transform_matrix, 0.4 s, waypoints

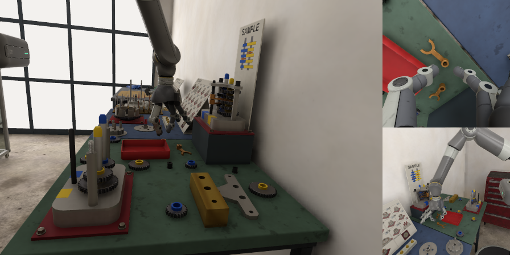R 597 140 61, 3 2 -100, 84 54 3, 29, tips 0 -28 176, 30 125 157, 0 25 178, -30 124 157. Base. Camera 356 -711 300, 37 89 -25, 93 -37 8
matrix: -0.540 0.841 0.026 0.597 0.841 0.540 0.017 0.140 0.000 0.031 -1.000 0.061; gripper: 0.029; thumb: 0.000 -0.028 0.176; index: 0.030 0.125 0.157; middle: 0.000 0.025 0.178; ring: -0.030 0.124 0.157
base: 0.000 0.000 0.000

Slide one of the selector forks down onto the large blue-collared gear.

matrix: -0.547 0.837 0.028 0.596 0.837 0.547 0.018 0.139 0.000 0.033 -0.999 0.038; ring: -0.030 0.125 0.157
